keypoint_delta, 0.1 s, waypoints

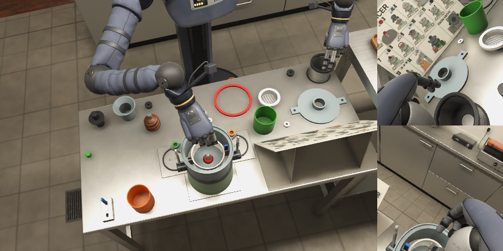R -15 863 427, 25 97 4, 33 -5 -94, 11, tips 15 29 125, 15 65 125, 6 44 74, -10 40 66, -21 39 59. L 437 1060 852, 0 100 0, 17 0 99, 96, tips 15 12 123, 24 -105 124, 6 -106 126, -10 -40 66, -22 -39 59. Base. Camera 1178, -8 88 47, 100 9 0

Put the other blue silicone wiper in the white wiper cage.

R448499482471505493477506505t499500500i500500500m500500500r500500500l500500500 L499499500t500500500i500500500m500500500r500500500l500500501 B500500500
